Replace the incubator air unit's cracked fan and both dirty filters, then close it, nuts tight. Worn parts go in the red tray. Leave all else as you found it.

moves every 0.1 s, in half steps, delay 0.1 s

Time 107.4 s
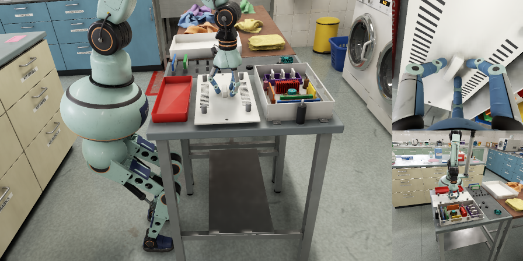C533 R521621501498600499600502497042t500470647i524514646m476515647e467494520

hold
R500494500
R500482500
R503464499500502500500
R508448496500506500500
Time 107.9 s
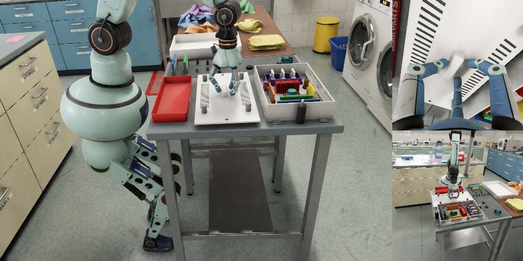C533 R521617501498600499600502496042t500471646i524514646m475515647e464493520

R523444487500520500500t500504500i497498500m505497500
R545450473498540499500
R568468461498560499500t500504500i497498500
R588486449499576497500t500504500i497498500m503498500
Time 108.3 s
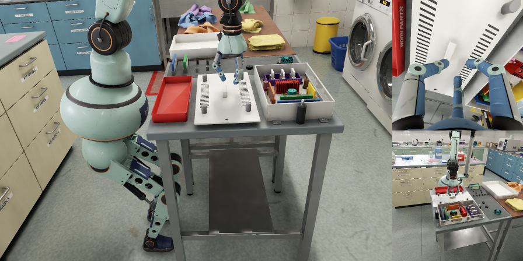C533 R530607495499600499595501468034t500474646i522513646m479512647e465493519

R596498445499584497500t500505498i494496498m507496497
R597500444499586497500t500503500i498499500m501499500
R599500442499588497500t500507497i491495496m511494495
R597500444499586497500t500500501i501501501m498501501
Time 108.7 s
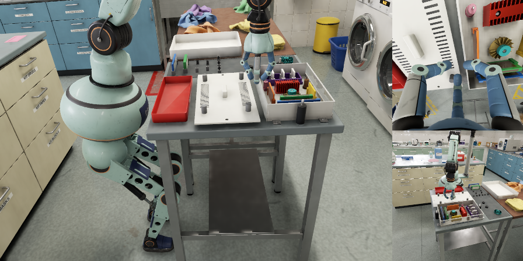C533 R552606483499600500556500417024t500479645i517510645m484509645e480505512

R592500446499582497500t500504498i493496497m507496497
R579502452499570496500t500497502i504502502m494503502
R563502464499556496500
R539500477499536497500
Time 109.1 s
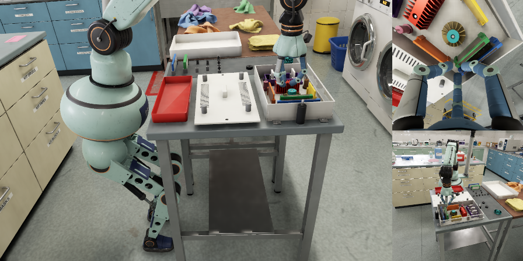C533 R568606474500600500509500400020t500480645i515509645m485508645e492520505

R523498489499520497500
Ri501501501m499501501
hold
hold
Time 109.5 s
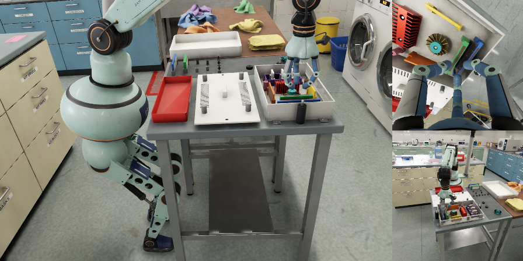C533 R572606472501600500496500400028t500479647i519511646m481511646e493522504

R501502498500500500500
hold
R500500500
hold
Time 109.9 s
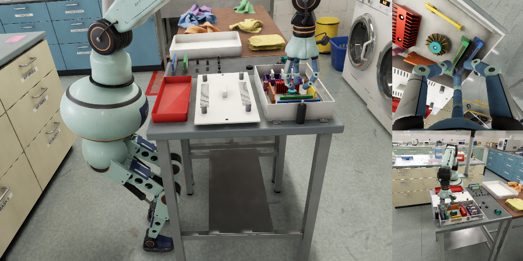C533 R572606472501600500496500400028t500478647i519511647m481511647e494523503

hold
hold
R500508500
R501518498
R501526498
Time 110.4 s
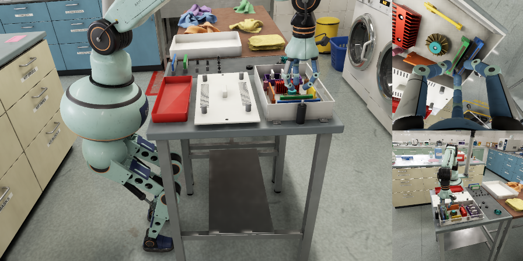C533 R572608472501600500496500400028t500478647i519511647m481511647e494523503

R501532498500498500500
R500532500
R498528499t500505500i495497500m504497500
R498524499
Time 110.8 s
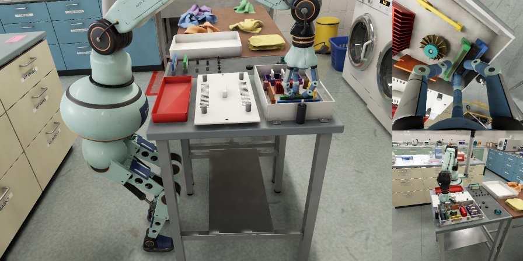C533 R572614472501600500497500400026t500479647i518511647m481511647e495525503

R500518500t500505500i495497500m505497500
R500510500t500499500i495497500m505498500
Rt500499500i495497500m505498500
Ri495497500m505497500
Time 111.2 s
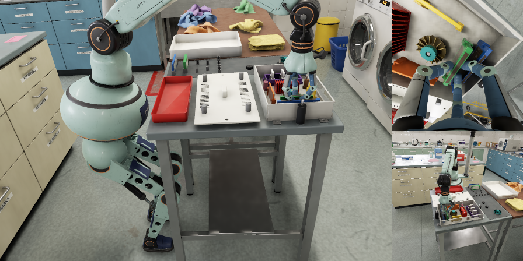C533 R572617472501600500497500400017t500481647i513508647m487508647e496526503

Ri499499500m505497500
Ri500500499m505497499
Rm506496499
Rm506496499
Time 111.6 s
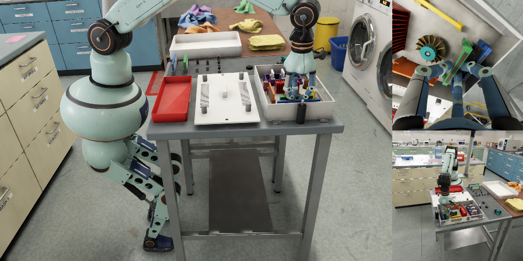C533 R572617471501600500497500400013t500481647i511507647m491506647e496526503

Rm505496499
Rt500508497i491494496m509494494
Rt500516493i483490489m516489487
Rt500521489i477486484m522485481
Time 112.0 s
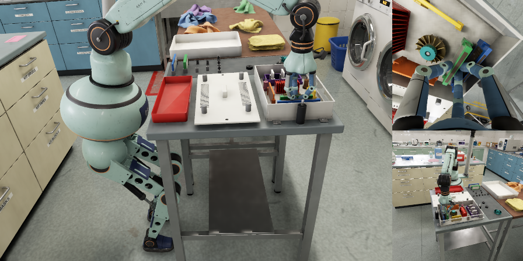C533 R572617471501600500497500400007t500482647i508505645m496505646e496526503

R502490501i481488485m520485483
R502478501i480487485m521486483
R500464500
R500450500
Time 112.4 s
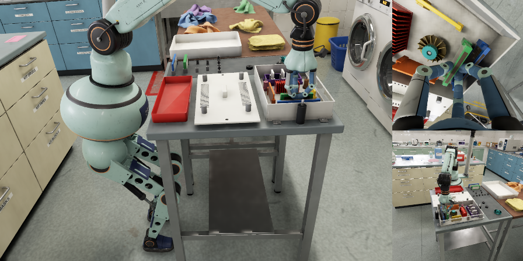C533 R572613472501600500497500400005t500483646i507505645m496505646e495525503

R500432500
R496424499
R480440504501490503500
R460462508501480503500
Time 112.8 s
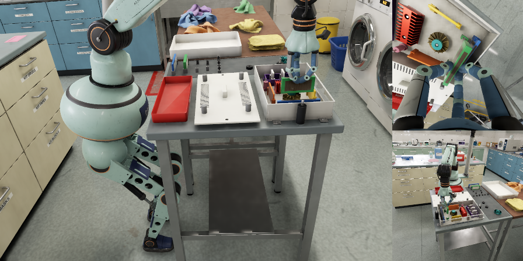C533 R569598472500600500503500400005t500483646i507505644m496505646e491519504

R430478515500466500500
R405488519500452500500
R392494521500444500500
R391500523501444503500
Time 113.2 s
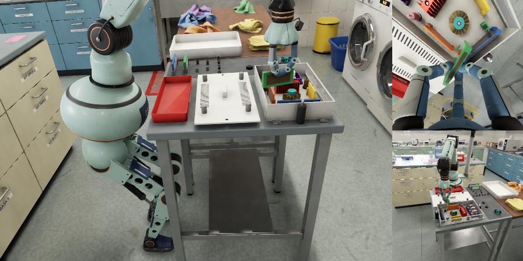C533 R552596475501600500533499406005t500483646i507505644m496505646e477503509

R387502524501444503500
R385502523499442502500
R385500523499442502500
R389500522501444503500
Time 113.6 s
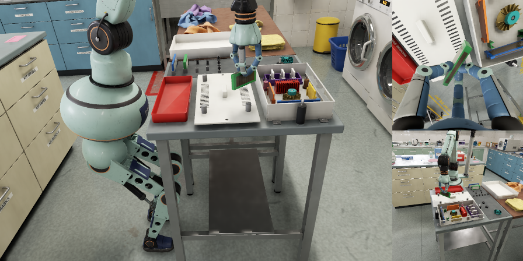C533 R523596480501600499573499432005t500483646i507505644m496505646e460491516

R389502522501444503500
R387502522501442503500
R389502522501442503500
R389504522501444503500
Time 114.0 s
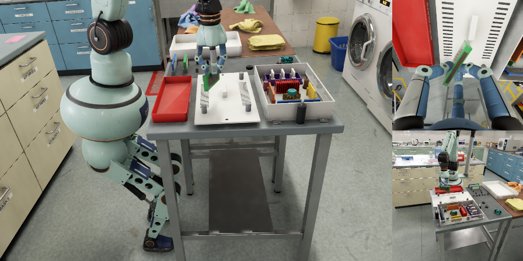C533 R501597484501600500594499465005t500483646i507505644m496505646e443484525

R405510521501452503500
R421518516499458502500
R451522509499474502500
R480520504501488503500
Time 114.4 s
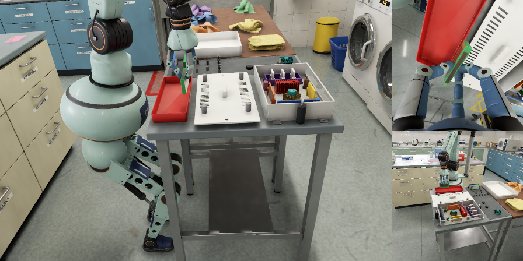C533 R484600488501600500600499494005t500483646i507505644m496505646e433482531

R494512500
hold
hold
hold
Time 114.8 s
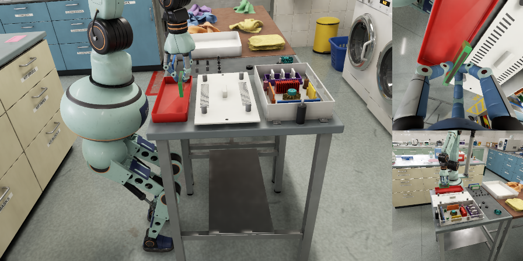C533 R483602488500600500600500496005t500483646i507505644m496505646e434482530

hold
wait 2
R501510503499502502500
R503524505501502504500
R503542505501502504500
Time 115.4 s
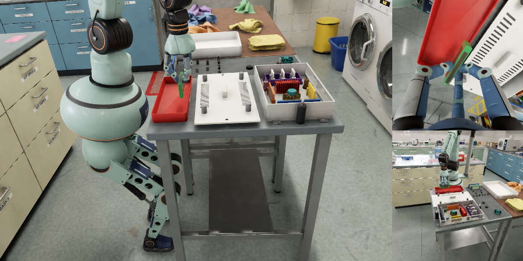C533 R484604488498600500600502495005t500483646i507505644m496505646e436482529

R501554503501502504500
R501552503
R502540501
R500530500
